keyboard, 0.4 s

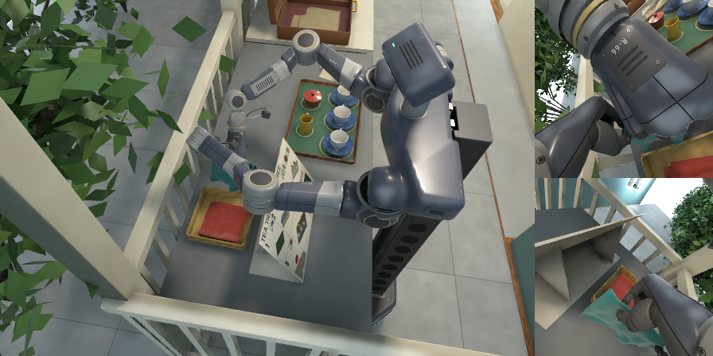R -90 1082 819, 3 100 3, -4 3 -100, 0, tips 15 40 123, 16 55 125, 7 45 63, -10 43 56, -22 42 51. L -195 1082 841, -4 100 -9, -5 -9 -99, 0, tips 16 -39 123, 17 -54 124, 7 -45 62, -10 -43 56, -22 -42 51. Base. Camera 1270, 0 82 57, 100 0 0

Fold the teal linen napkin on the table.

L> f1 i10 l1
